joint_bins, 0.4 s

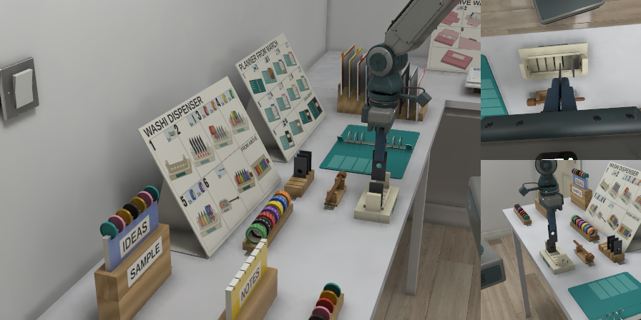R joints -22 11 -43 135 13 37 -21, 374 -105 920, 0 0 -100, 18 98 0, 2. Torso joints 483. Camera 428 1382 1515, 16 -91 -38, -98 -17 -1

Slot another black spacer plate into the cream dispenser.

140 151 140 135 163 106 98 0 128
